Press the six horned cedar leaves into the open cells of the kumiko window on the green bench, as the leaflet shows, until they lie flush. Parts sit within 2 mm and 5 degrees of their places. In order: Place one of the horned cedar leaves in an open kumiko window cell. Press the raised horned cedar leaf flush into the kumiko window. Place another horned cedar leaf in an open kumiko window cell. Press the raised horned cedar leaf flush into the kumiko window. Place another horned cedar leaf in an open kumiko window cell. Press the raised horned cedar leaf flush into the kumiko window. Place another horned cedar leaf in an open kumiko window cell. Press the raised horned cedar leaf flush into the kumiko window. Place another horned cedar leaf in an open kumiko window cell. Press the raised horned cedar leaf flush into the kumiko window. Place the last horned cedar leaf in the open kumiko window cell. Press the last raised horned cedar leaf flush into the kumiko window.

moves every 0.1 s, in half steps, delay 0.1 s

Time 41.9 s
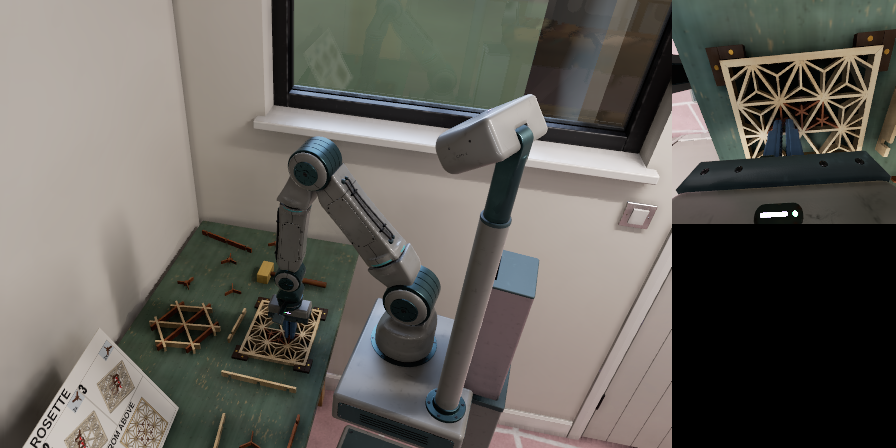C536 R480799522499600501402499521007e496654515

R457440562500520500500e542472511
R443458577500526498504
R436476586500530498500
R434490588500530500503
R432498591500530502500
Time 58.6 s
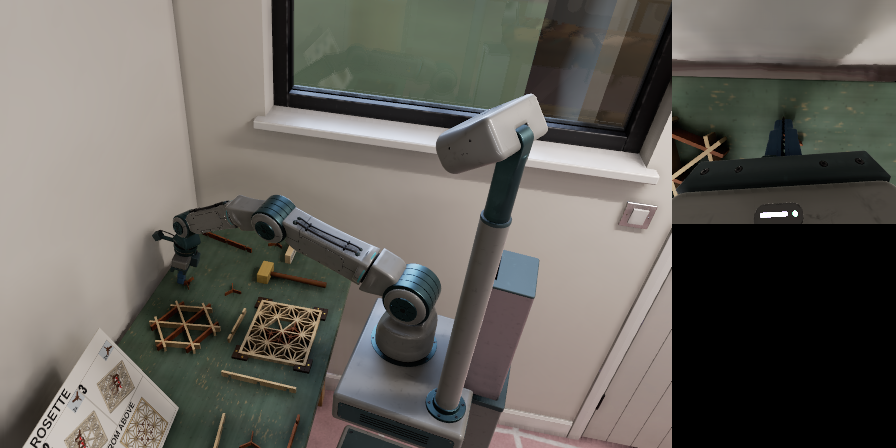C536 R392800576479598502510500600002e471705532

R502460500
R502454500
R500462500
R500474500
R500488500
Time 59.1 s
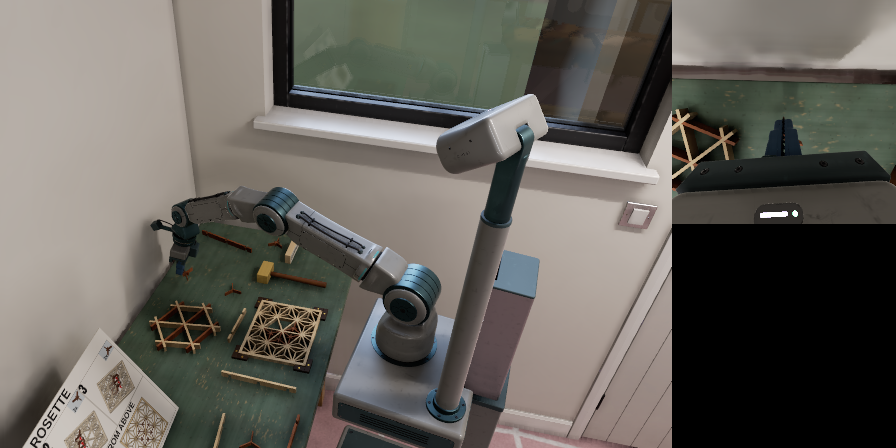C536 R392790576479598502510500600002e472698531

hold
hold
hold
R515496492
R532490484
R555484473
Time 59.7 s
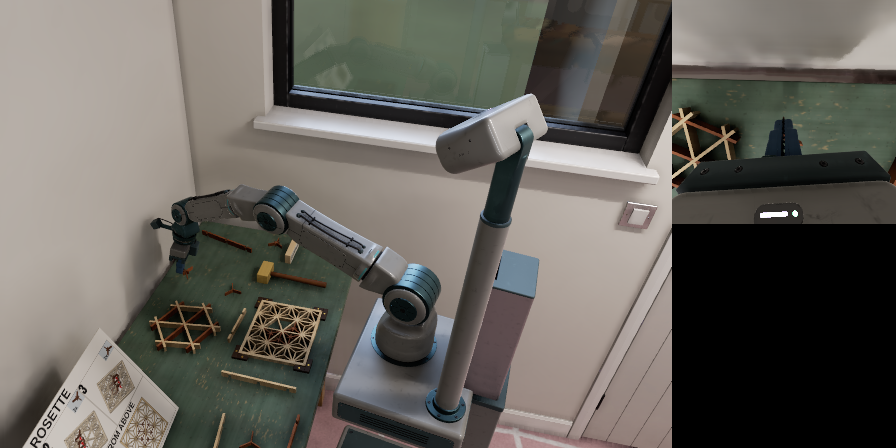C536 R393789576479598502510500600002e473696530

R574484465
R588486459500506498500
R594492457500514496500
R597498454499522494500
R598500456499528494500e527438457
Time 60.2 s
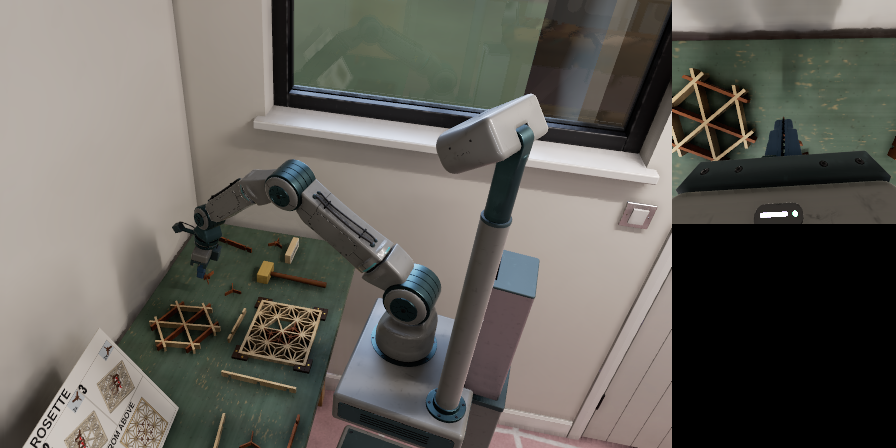C536 R413786566480598503515500599002e482674525

R598500458499532494500e525446455
R598500456497532494500e525452459
R599500456497532492500e528456462
R599500456499532492500e528460464
R598504456497532494500e526464469
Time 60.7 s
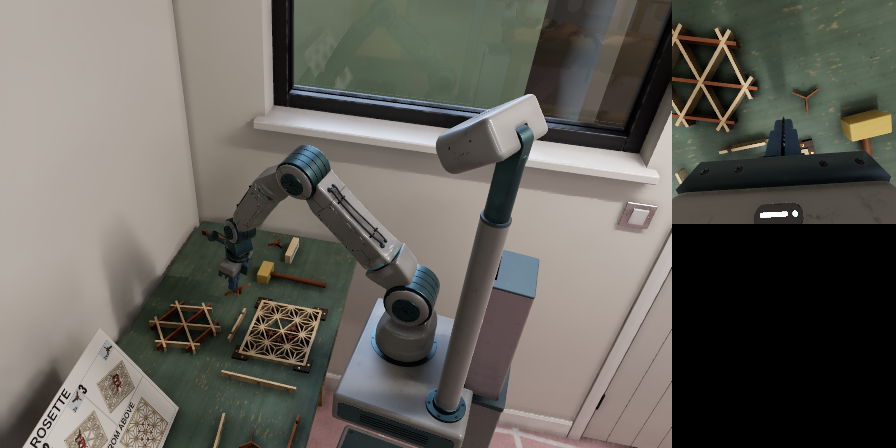C536 R439786554485599507541500591002e489659514

R596508456497532494500e523470475
R594518459497528494500e518480486
R588530459498524496500
R572534465500514498500
R555534475500506498500
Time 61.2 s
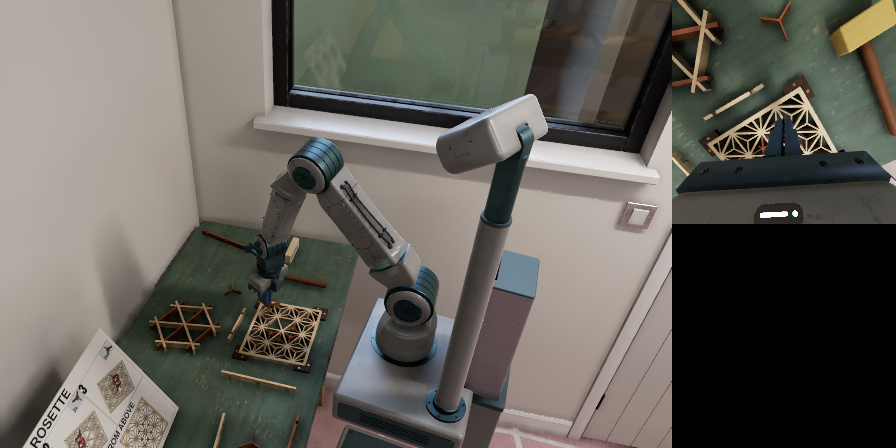C536 R464790542491599508564499577002e496652510

R538526483
R525518489
R511508495
hold
hold
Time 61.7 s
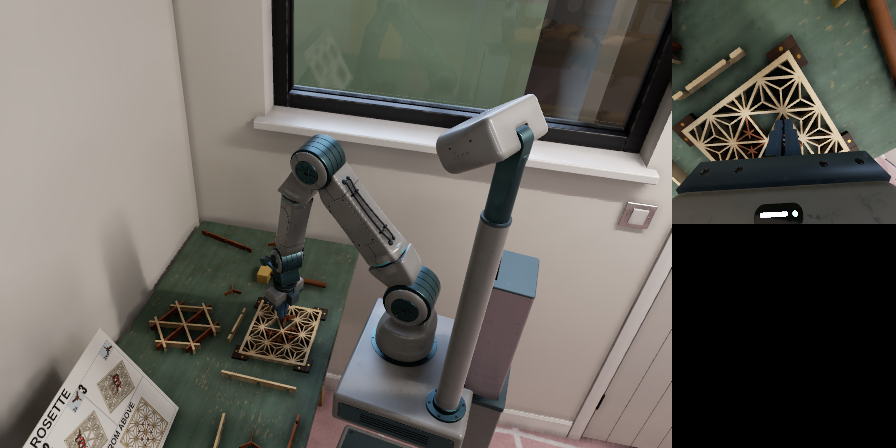C536 R474796538492599508566499575002e496653515

hold
R500500500
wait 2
R500504500
R500510498498500498500
R500514498496500498500
R500512500496500498500
R496508502500500500500
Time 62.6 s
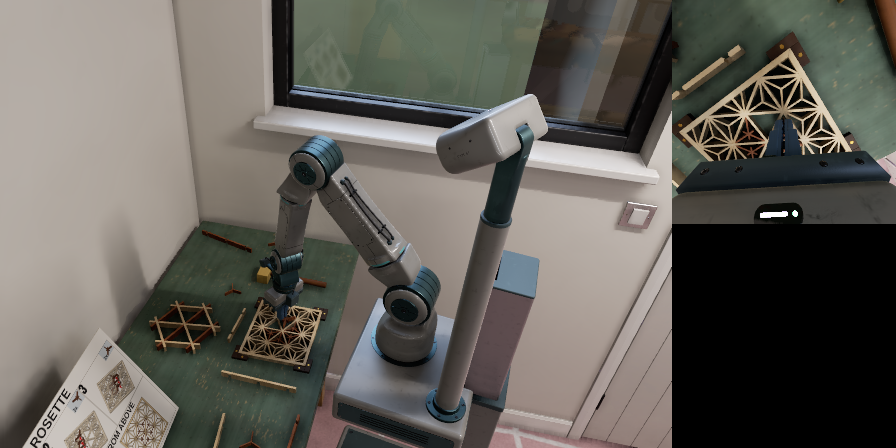C536 R473797538493600507566499575002e495654516

R493502505504500504500
R495502505507498509500
R498502504510500513500
R498502504509502511500
R498502502507504505500
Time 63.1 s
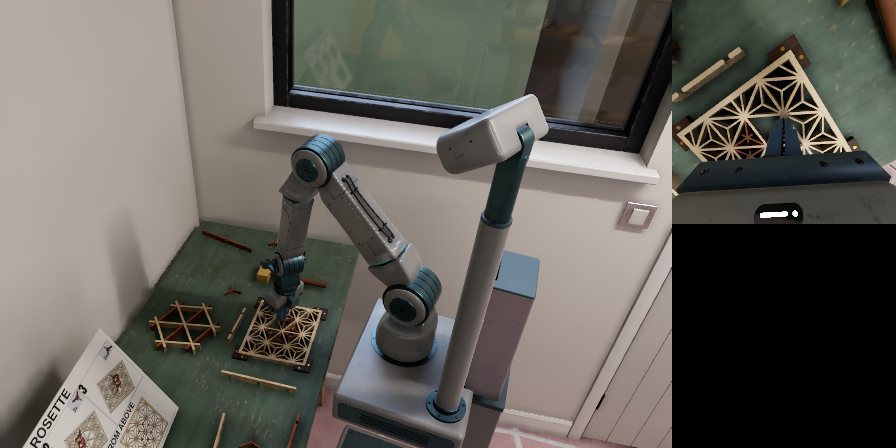C536 R473799538488599510566500575002e497655520

R498502502504506504500
R498504500
R498504502502500502500
R500504502502496502500
R500506502
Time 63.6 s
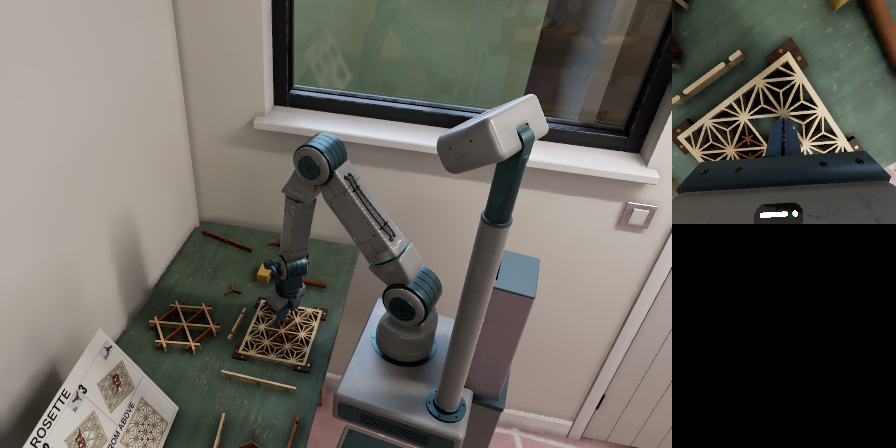C536 R473799538486598514568499574002e497655521

R500510500500502500500
R500514500500502500500
R502516500
hold
R502514500
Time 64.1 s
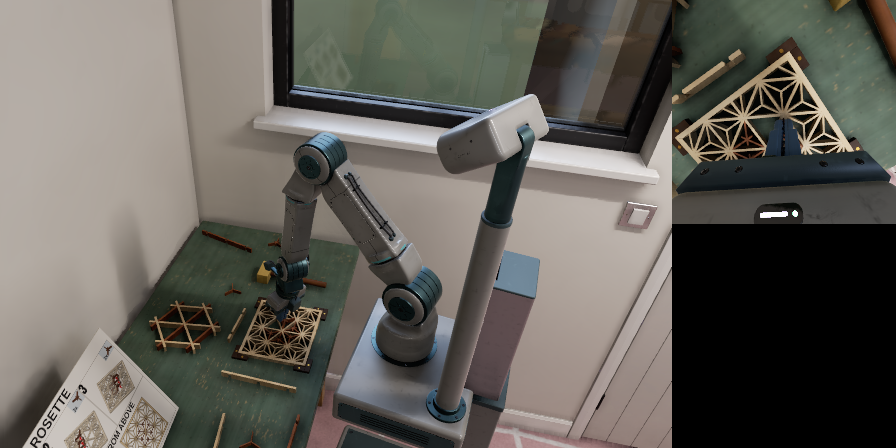C536 R473799538484598515567500574002e498656523

hold
hold
R502506500
R502502500500500498514
R502500500500500498507
hold
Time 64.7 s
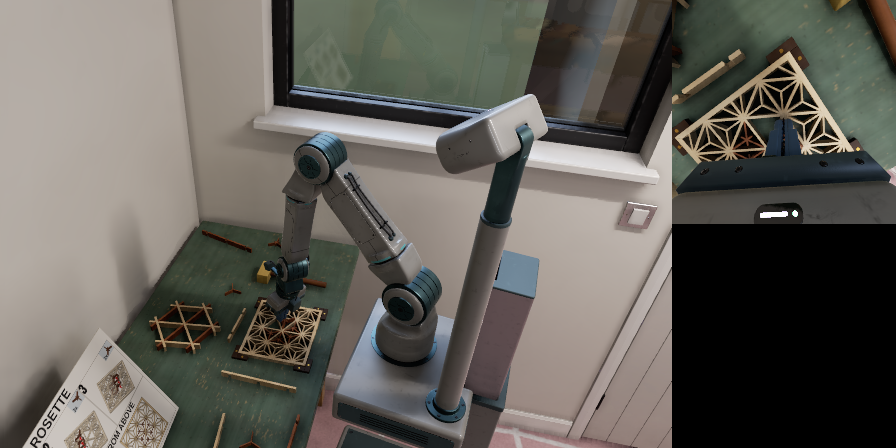C536 R473799538484598515567500574002e498655523

R500500500500500500500
R500498500
R500488500495500495500
R500478498488500487500
R505482493486500486500
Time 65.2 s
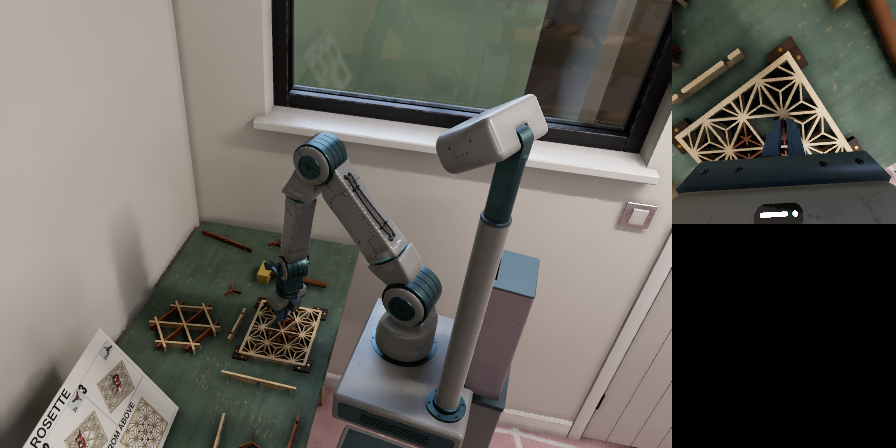C536 R473798538486598513567499574008e497655521

R514492486486500486503
R518502486488500485503
R516508486488500487497
R509516491493500491500
R504522498
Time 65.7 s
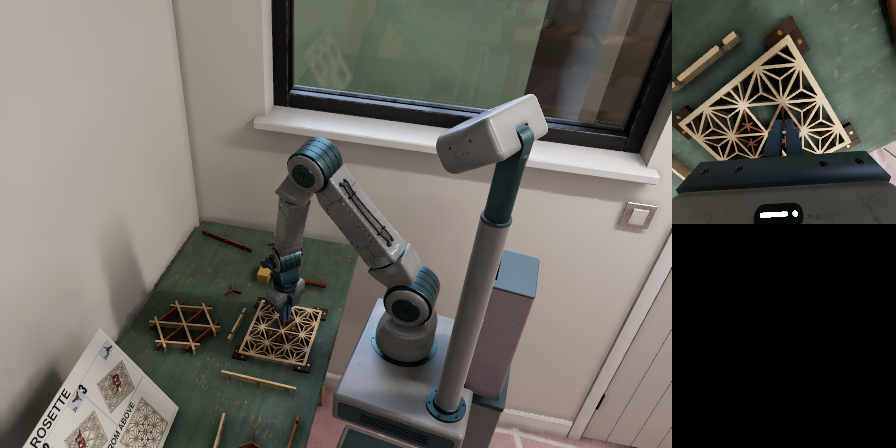C536 R476797535499600501567500574005e494654513

R500524500
R500530500
R500534500
R500534502
hold
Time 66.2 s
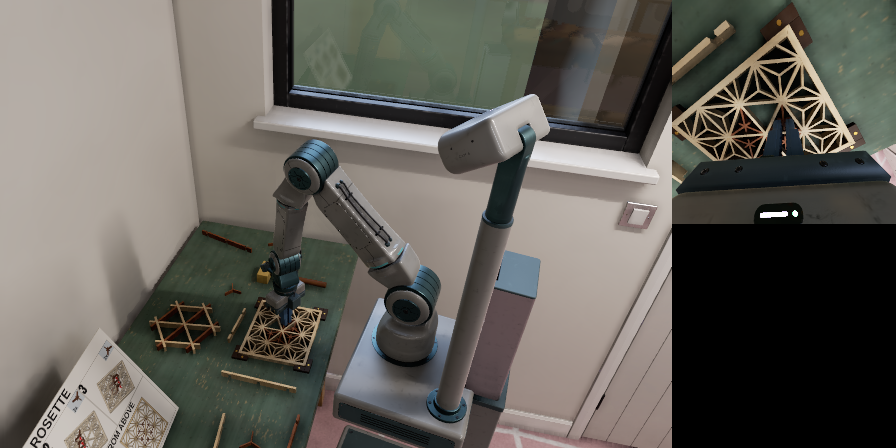C536 R477799535500600500567499574005e492656515

hold
R500508502
R498488504
R495460523500492500500
R491436545500484500505
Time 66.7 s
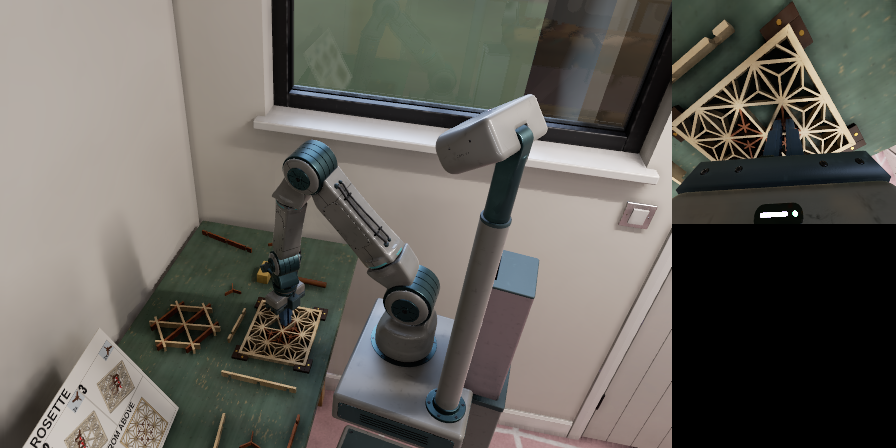C536 R477799535501600500567499574005e493656514

R486440572500474500500
R481456591500468500503
R480476603500464500500
R480488603500462502504
R478498603500462502500e497528557
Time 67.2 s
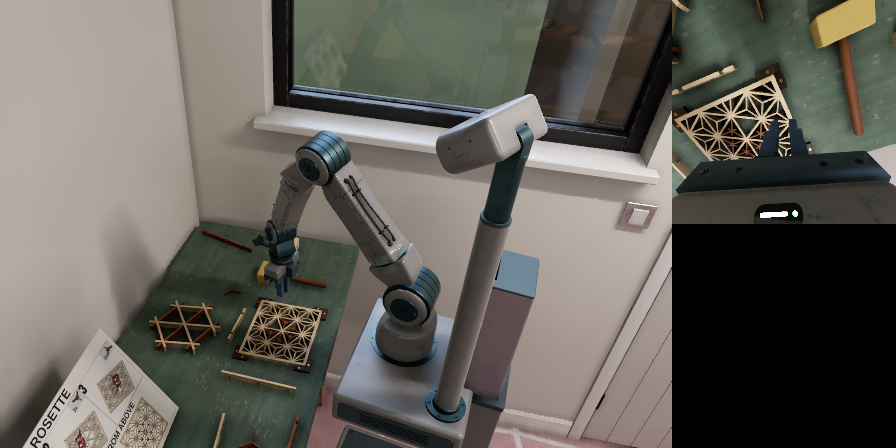C536 R473786555501600500547499588013e499652518

R478500603500464500503
R478500601500464500500
R480500603500464502500
R480500605500462502500
R478502603500462502500
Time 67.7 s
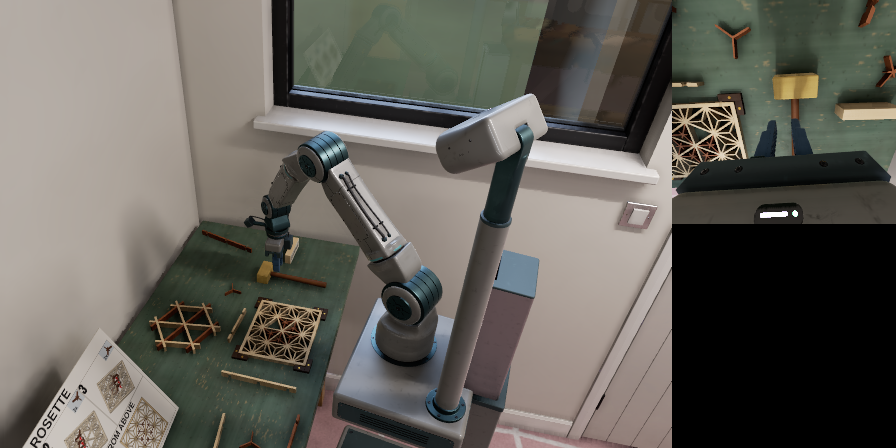C536 R468786582500600500514500599020e499661534

R478502601500464500500
R480504601500464500500
R480510603502464502500
R480518599502468502500
R482524587500480502500
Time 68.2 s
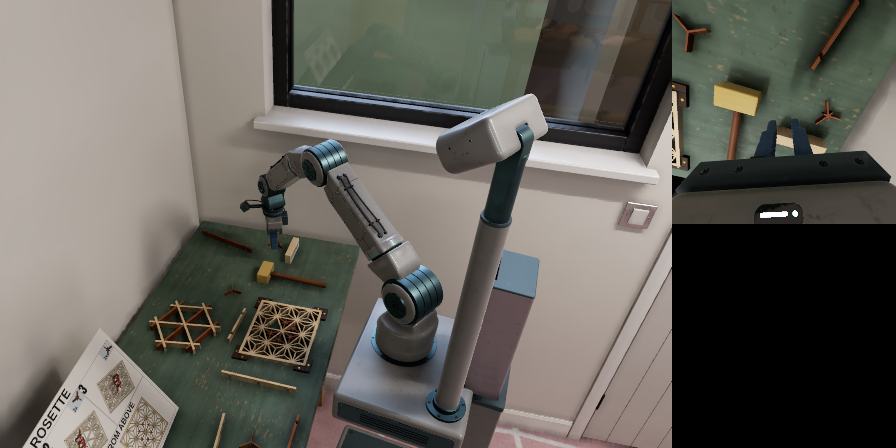C536 R462787610500600500480500598020e501676551

R486526570
R490522550
R493516529
R497508512502500500500
R498502504
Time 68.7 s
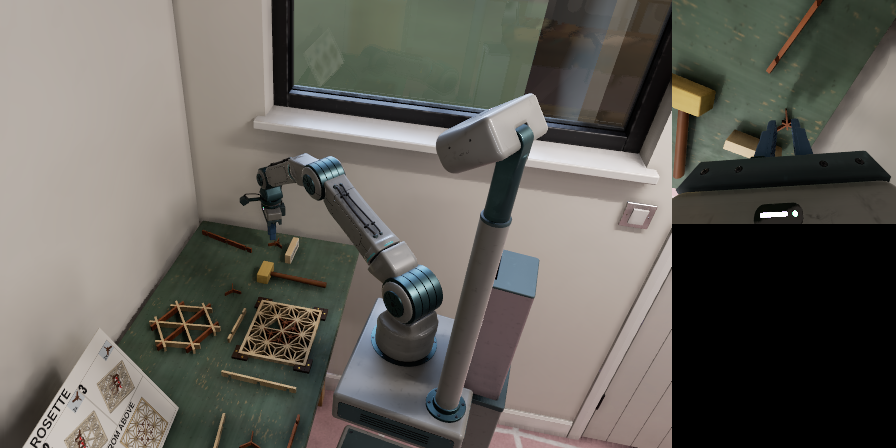C536 R459793627500600499471501596020e501693561

hold
hold
hold
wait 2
R500512500500502502500
R500524502
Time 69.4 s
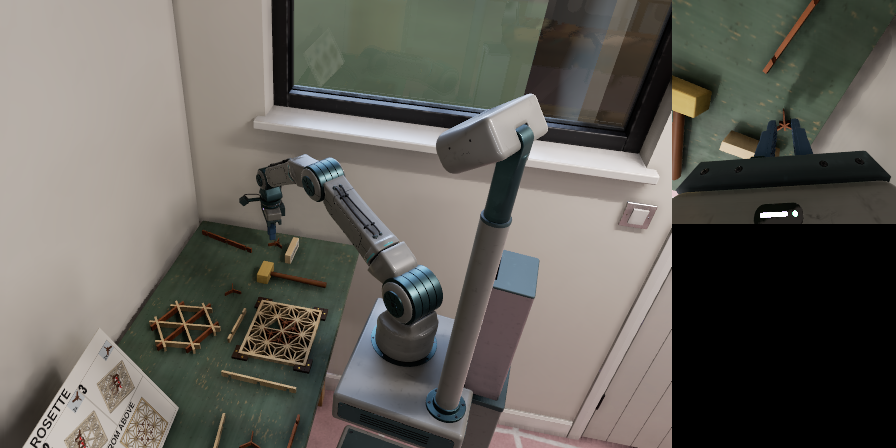C536 R459793627500600500471500596020e500693561

R500528500500502500500
R498526500500502500500
R498522500
R500518500
R502510500
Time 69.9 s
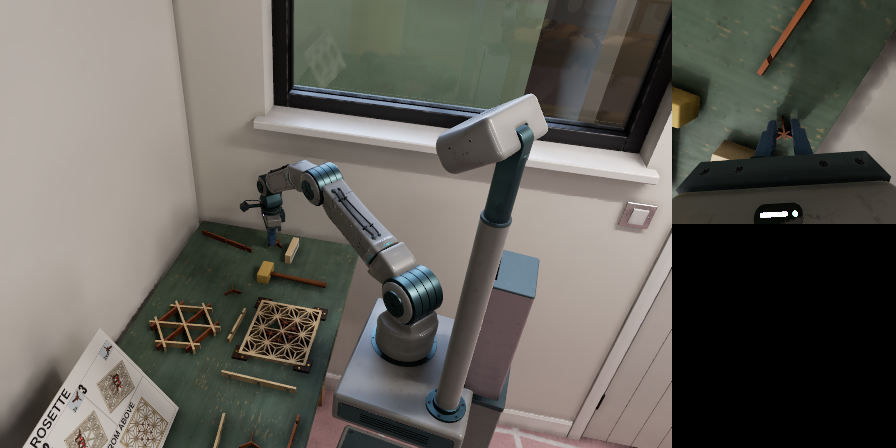C536 R459800627499600500473500596020e500697562

hold
hold
hold
R500500500500500500480
hold
hold
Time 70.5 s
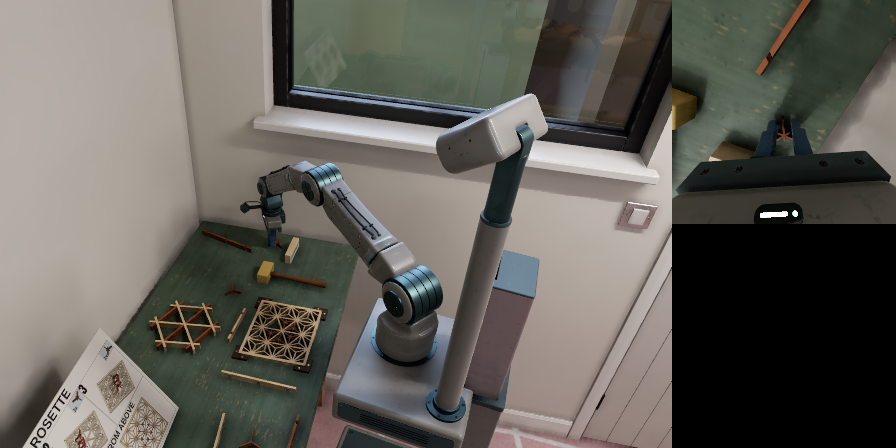C536 R459801627499600500473500596009e500698562

hold
R500498500
R500486500
R500472500
R500460498
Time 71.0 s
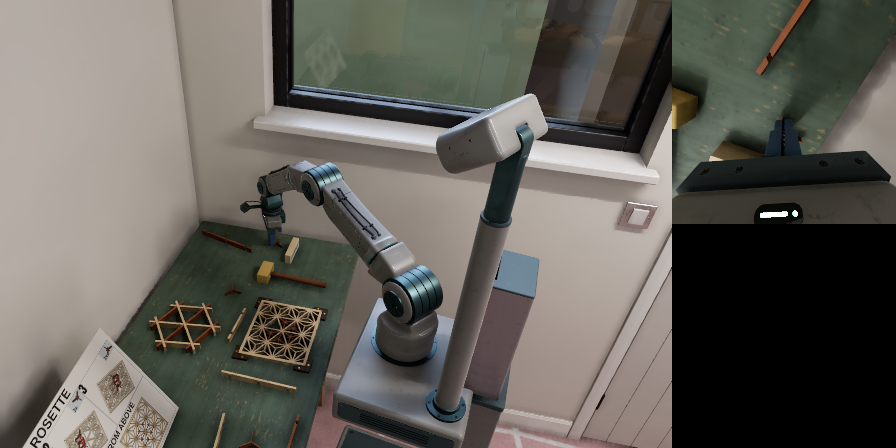C536 R459800627499600500473500596002e500697562

R500454498
R498460500
R500474500
R500488500
hold
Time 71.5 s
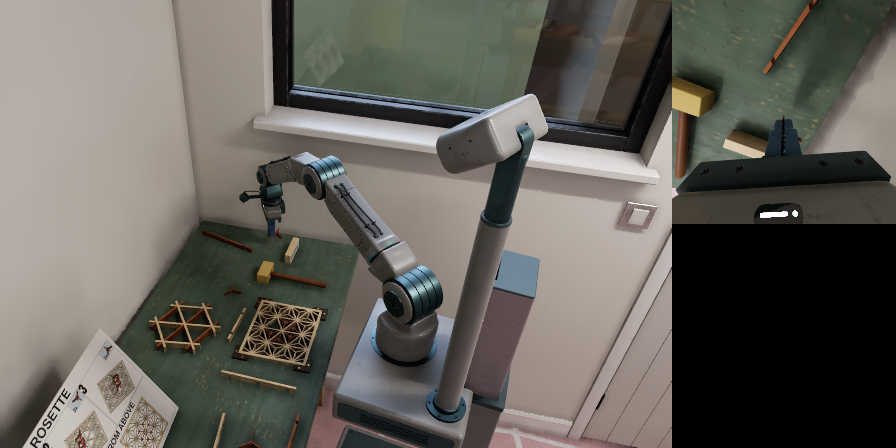C536 R459790627499600500473499596002e501691561

hold
hold
R502496482
R503490461500500498500
R504482433
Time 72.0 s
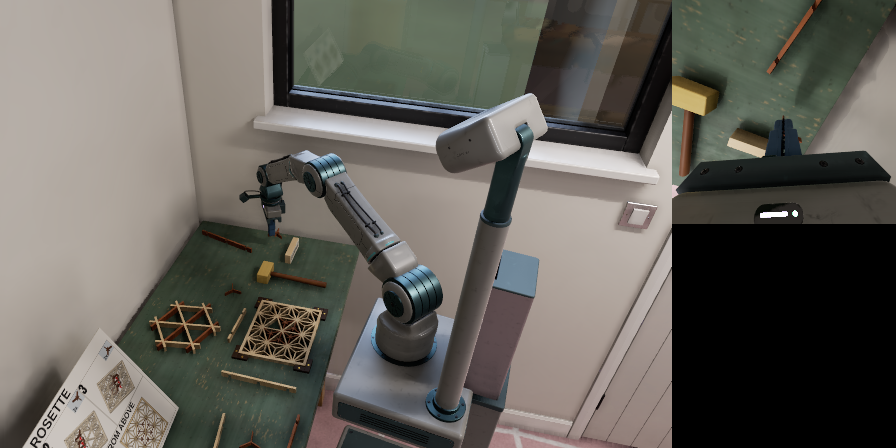C536 R459789625499600500473500596002e501689560

R507482410502498496500
R508486394e486426435
R509492388499498494500e486436433
R509498388499498494500
R509500388501498494500
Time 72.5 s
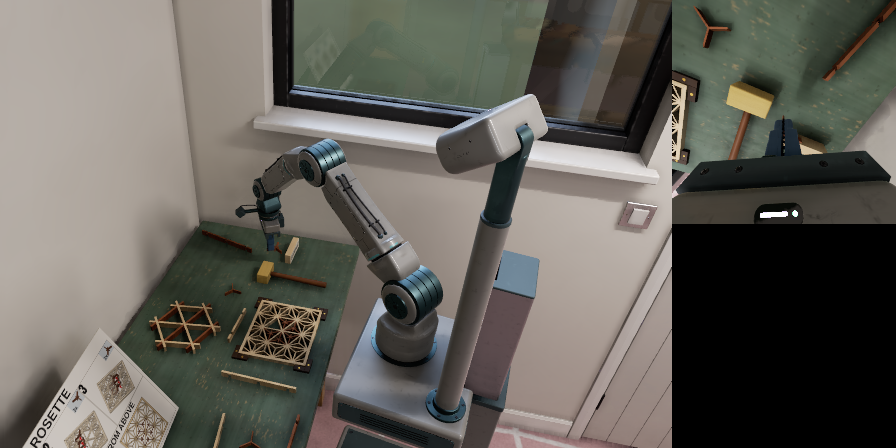C536 R461786599503600501471500596002e499672546

R509500388502498496500
R509498388500498496500
R509500388500498496500
R509500388501498494500
R509502388501498494500
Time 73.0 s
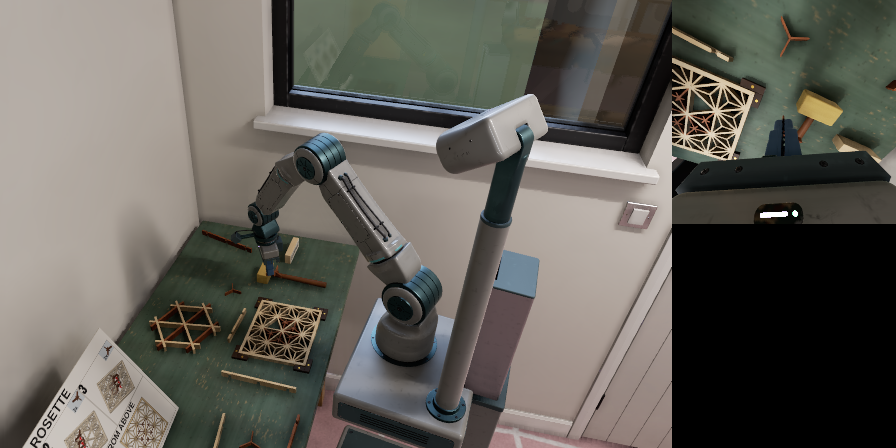C536 R463786569506600502470500595002e497659529

R509504388
R509516392500498496500
R508528398
R506536413
R506538431500500498500
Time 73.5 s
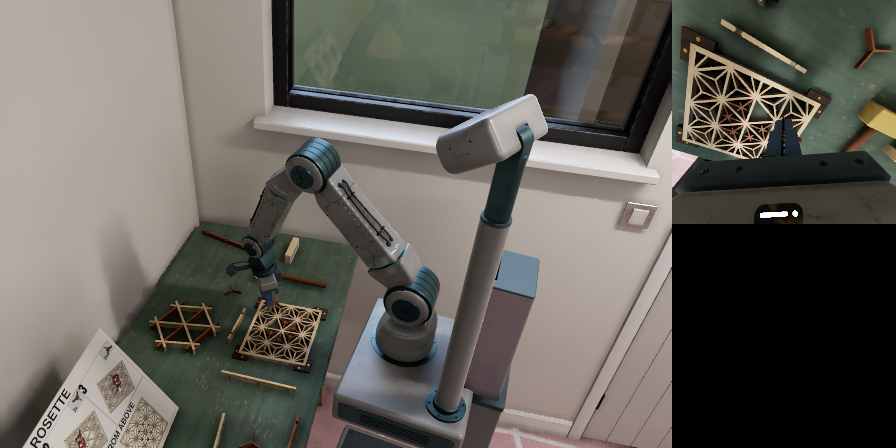C536 R464790541509600503468500595002e494655513

R505530453
R503520471
R500510486
hold
hold
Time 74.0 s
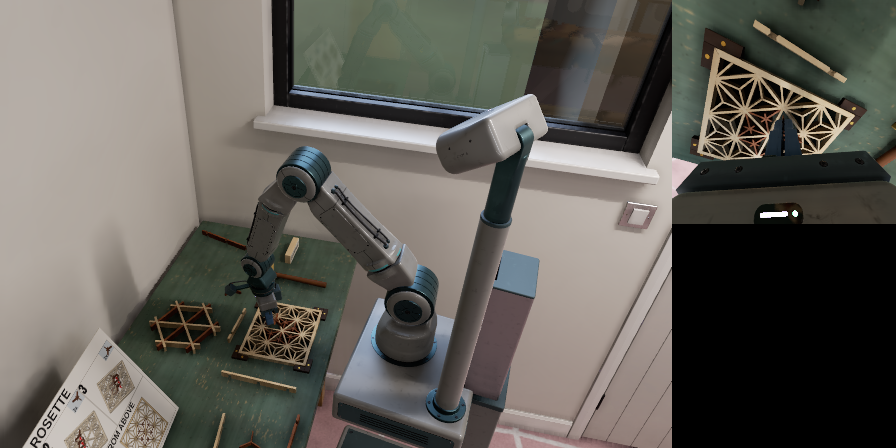C536 R465796531510599503468500595002e489657508

hold
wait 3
R500504502502500502500
R500508502
R500510500502498500500
R498512500502498498500
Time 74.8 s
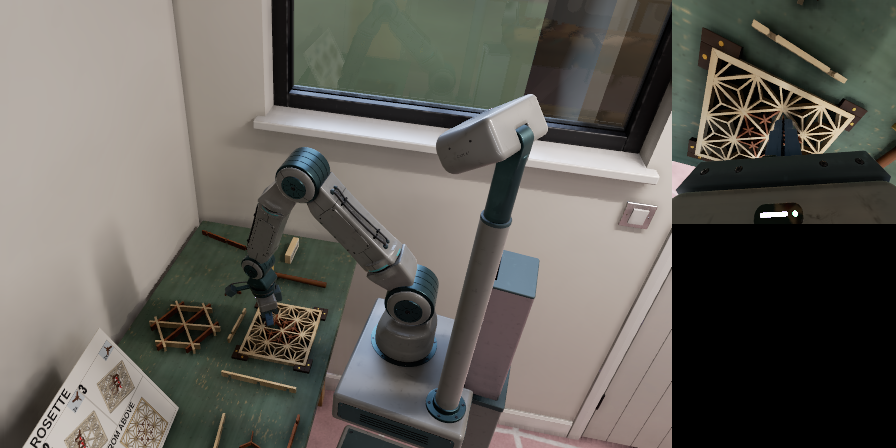C536 R465797532509599504468499595002e489658508

R496508498
R494502497498500504500
R494500499495500511500
R496502502494500517500
R496502500495502513500
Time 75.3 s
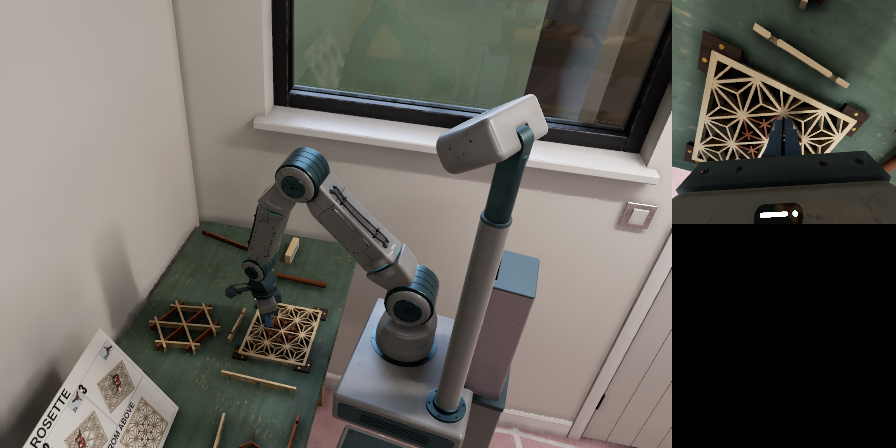C536 R464798531506600503468499595002e488659510

R498502500499506508500
R498504498498506504500
R498504498498506504500
R498504500498500504500
R498504500500496502500
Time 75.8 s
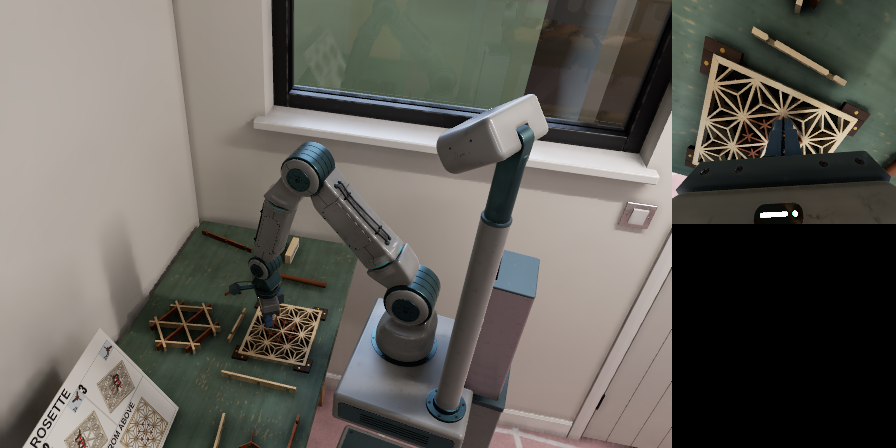C536 R464799531500600501471499596002e491658514

R498506500
R500510500500500500500
R500514500
R500516502
hold
